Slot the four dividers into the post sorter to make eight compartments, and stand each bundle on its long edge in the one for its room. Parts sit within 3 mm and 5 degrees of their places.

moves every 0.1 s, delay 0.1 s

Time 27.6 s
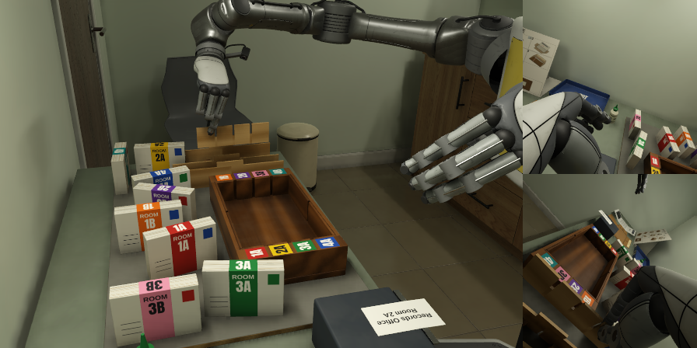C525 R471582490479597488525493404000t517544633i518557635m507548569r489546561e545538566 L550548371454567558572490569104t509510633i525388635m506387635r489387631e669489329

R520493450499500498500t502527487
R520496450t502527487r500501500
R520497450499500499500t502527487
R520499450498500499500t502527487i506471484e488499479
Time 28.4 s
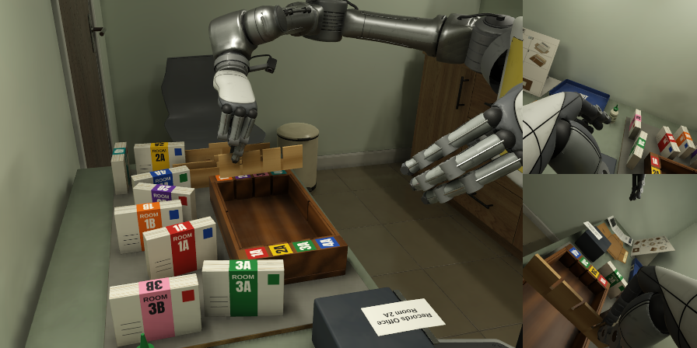C525 R486582448482597486525491404000t517543633i518557635m507548568r489547560e537534551 L550549371454567558572490569104t509510633i525388635m506387635r489387631e669489329

R510519478t502527488
R506516491t502527488
R502509498t502527488
R501504500t502527487
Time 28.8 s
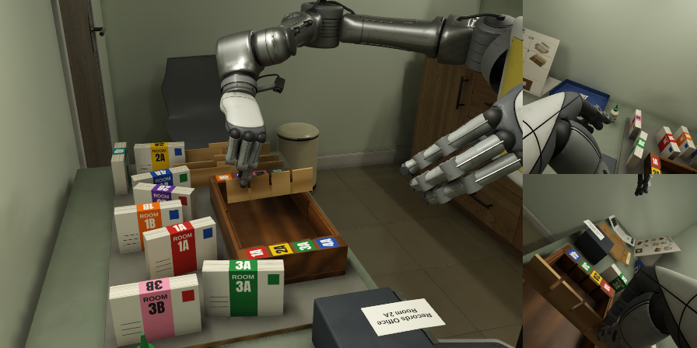C525 R490589439483598486525490404000t517543633i518557635m507548568r489547560e534536545 L550549371454567558572490569104t509510633i525388635m506387635r489387631e669489329

Rt502527487
Rt502527487
Rt502527487
Rt502527487
Rt502527487
Rt502527487
Rt502526487
R501499502t501526487
Rt501526488
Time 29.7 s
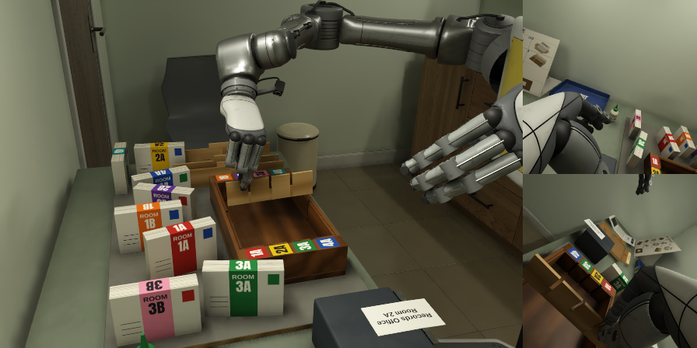C525 R490590439483597485525490404000t517544633i518557635m507548568r489547560e534537545 L550549371454567558572490569104t509510633i525388635m506387635r489387631e669489329

Rt501527488
Rt501527488
Rt501527488
R501501500500499500500t501527488
R500504499t501527487
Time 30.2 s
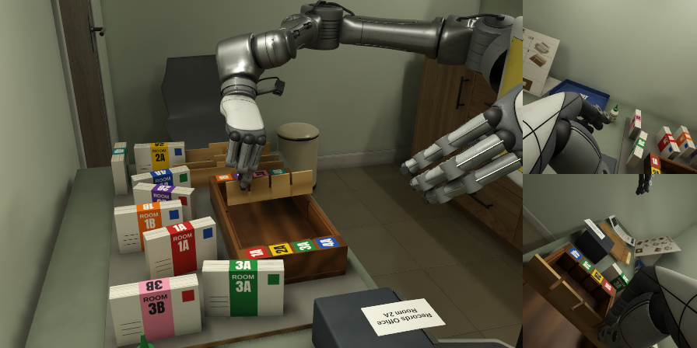C525 R490590439483597485525490404000t517543633i518557635m507548568r489547560e534537545 L550549371454567558572490569104t509510633i525388635m506387635r489387631e669489329

R499505499500499500500t501527487
R500503500t501527487
R500502501t501527487
R501503502t501527488
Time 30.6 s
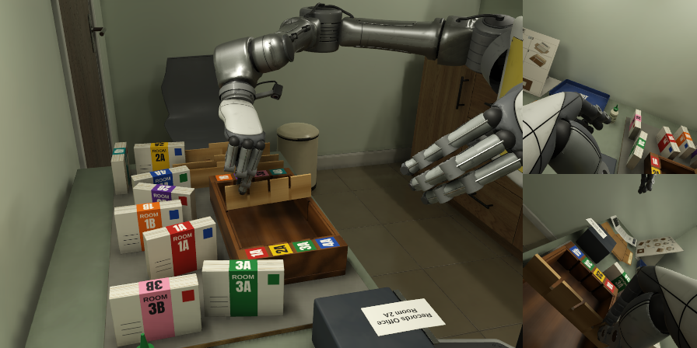C525 R489592439483598485526490404000t517543633i518557635m507548568r489547560e533539544 L550549371454567558572490569104t509510633i525388635m506387635r489387631e669489329

R501504501t501526488
R500503501t501526488i506471484
R499503501t501527488
R500504501t501527488
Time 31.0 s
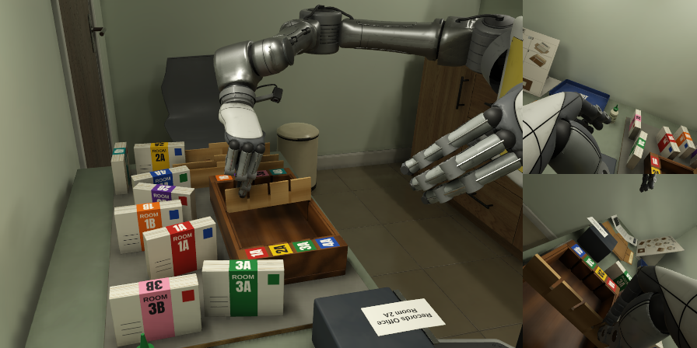C525 R489594439483597485526490404000t517543633i518557635m507548568r489547560e533540544 L550548371454567558572490569104t509510633i525388635m506387635r489387631e669489329

R502504501499500501500t501527488
R503502501499500504500t501527487
R504501502499500504500t501527487
Rt501527487
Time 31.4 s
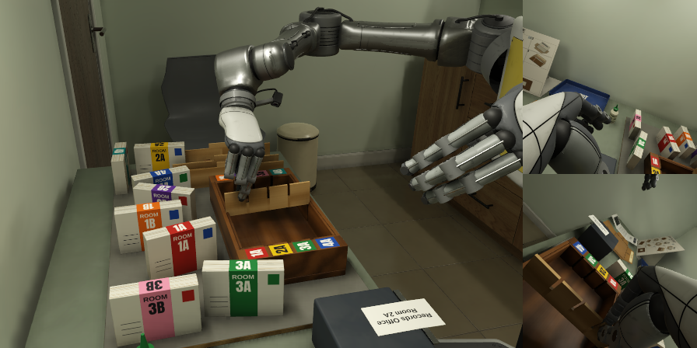C525 R489595439481597484526490404000t517543633i518557635m507548568r489547560e533541545 L550549371454567558572490569104t509510633i525388635m506387635r489387631e669489329

R501499501t501527488
Rt501526488
Rt501526488
Rt501527488
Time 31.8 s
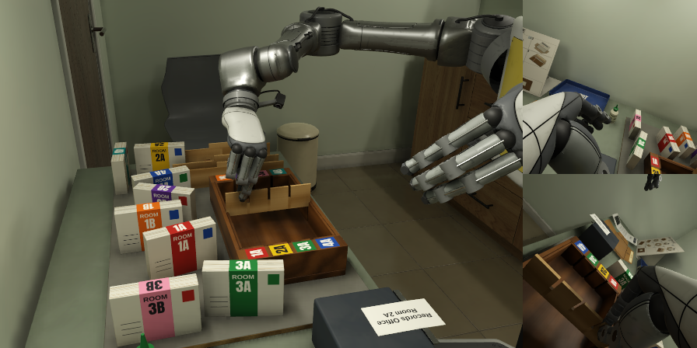C525 R489595439480597484526490404000t517543633i518557635m507548568r489547560e534541545 L550549371454567558572490569104t509510633i525388635m506387635r489387631e669489329

R502500501t501527488
R502507501t501526488
R501514501500500501500t501527487e498506498
R501518501t501527487e500508497
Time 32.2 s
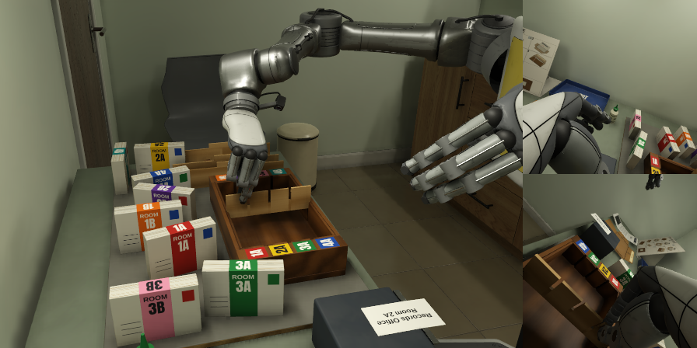C525 R489598439480597484527490404000t517543633i518557635m507548568r489547560e534542546 L550548371454567558572490569104t509510633i525388635m506387635r489387631e669489329

R501517501t500527488e499508497
R501512501t500526488
R501507501t500526488
Rt500526488
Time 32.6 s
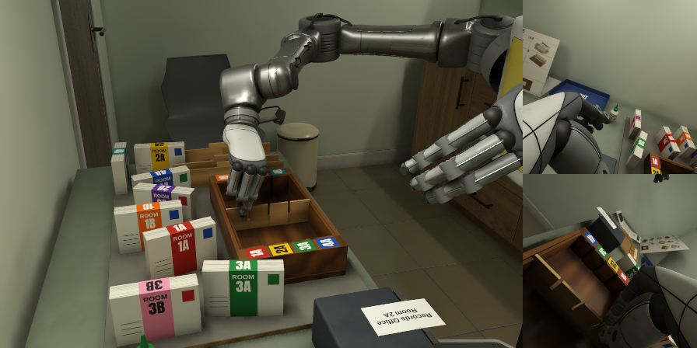C525 R489604439479596484527490404000t517543633i518557635m507548568r489547560e534544545 L550549371454567558572490569104t509510633i525388635m506387635r489387631e669489329

Rt500526488
Rt500526488
Rt500526488
Rt500520491i505477489
Rt500507498i502492497
R501498501t500499500i500501500
hold
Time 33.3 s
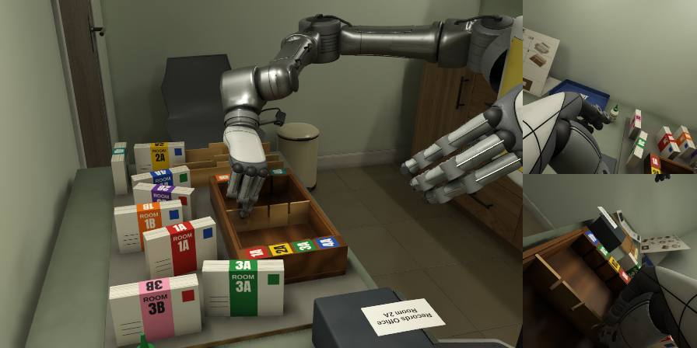C525 R489604439479596484527490404000t517543633i518557635m507548568r489547560e534545545 L550549371454567558572490569104t509510633i525388635m506387635r489387631e669489329

hold
Rt500499500i500500499
Rt500498500i500502500
Rt499493500i499508500m500499503r500499503
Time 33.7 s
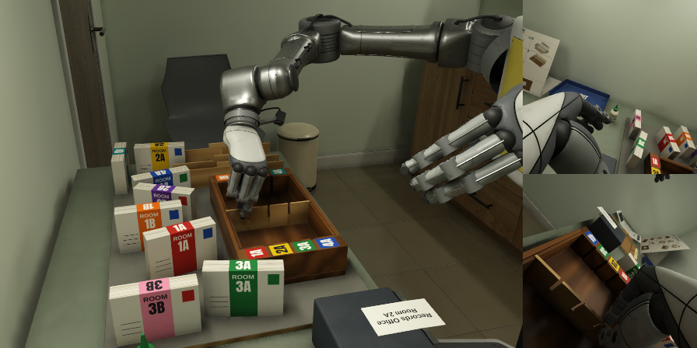C525 R489604439479596484527490404000t517541634i518559635m507548568r489547560e534545545 L550549371454567558572490569104t509510633i525388635m506387635r489387631e669489329

R501497501t499491500i499510500m500498505r500497506
R501489501t499494500i499507500m500499508r500497507
R500480504m500500505r500498507
R497475518m500501504
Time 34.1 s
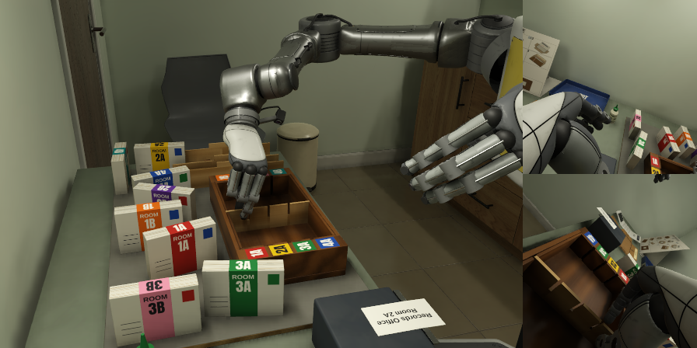C525 R489603439479596484527490404008t516533634i517568635m507547574r489544566e534544545 L550549371454567558572490569104t509510633i525388635m506387635r489387631e669489329

R493475534m500500502r500500503
R490480546m500500502e512491526
R489487550501500500500m500500502
R488491552m500500502
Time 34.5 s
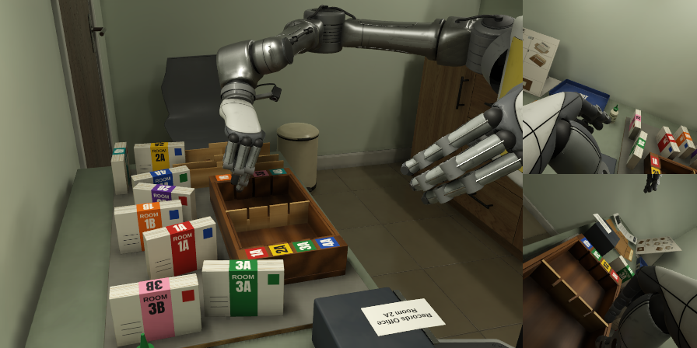C525 R486594451479596484527490404009t516532634i517569635m507547578r489543571e537540553 L550548371454567558572490569104t509510633i525388635m506387635r489387631e669489329

R488494552m500500502
R488497553501501500500e514500523
R488498553e514499521
R488499553e514500519
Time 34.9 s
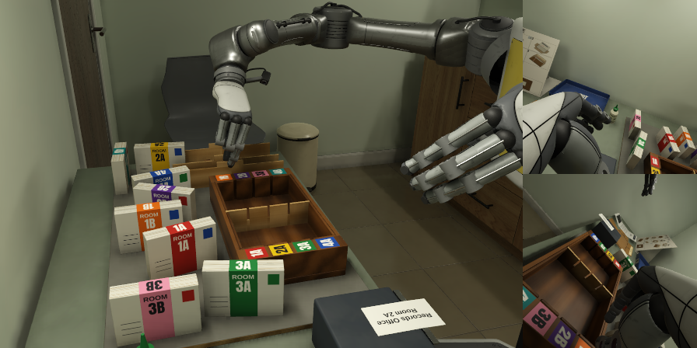C525 R481591472478596485526491404009t516532634i517569635m507547580r489544571e544540564 L550548371454567558572490569104t509510633i525388635m506387635r489387631e669489329

R488500553501500500500
R488500552502500500500
R488501552
R488503552e508503509
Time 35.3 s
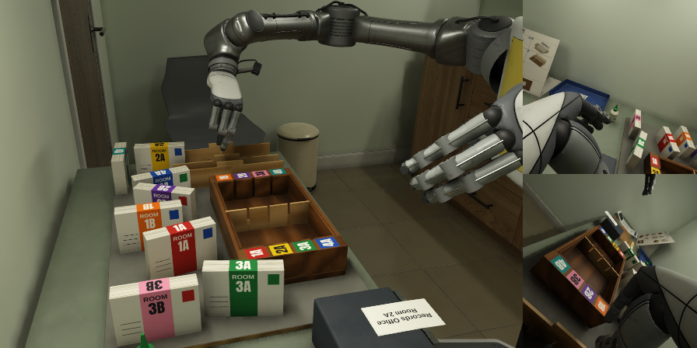C525 R476591494478596486526492404009t516532634i517569635m507547580r489544571e549540572 L550548371454567558572490569104t509510633i525388635m506387635r489387631e669489329

R488505552e507502507
R490509548e502502504
R491512542502501500500e501507503
R494513528e500509501
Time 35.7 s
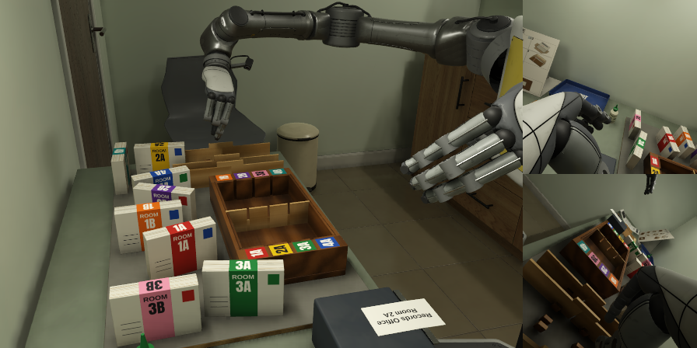C525 R471594515478597486526492404009t516532634i517569635m507547580r489544571e552542576 L550548371454567558572490569104t509510633i525388635m506387635r489387631e669489329

R497512515501500500500e498507498
R499508506
hold
hold
